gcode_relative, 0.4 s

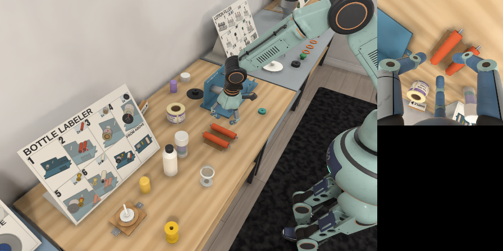R 529 -63 112, 3 -18 -98, 29 94 -16, 53, tips 0 -36 146, 29 17 146, -29 17 146. Base. Camera 522 783 844, 14 -71 -69, -98 -20 1

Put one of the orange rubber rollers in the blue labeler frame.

G91 G1 X7.3 Y5.7 Z-23.2 A9.2 B1.9 C-6.0 S59.1
